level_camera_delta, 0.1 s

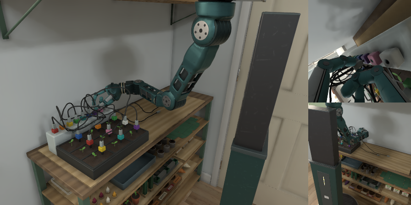R -282 479 1006, -69 53 -50, 73 52 -44, 24, tips 0 -17 147, -19 -11 99, -19 11 152. Base. Camera 1476, 1 41 91, 100 -3 0

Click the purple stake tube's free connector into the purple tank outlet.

R497489495496500497500t500500501i500500500m500500500 B500500500
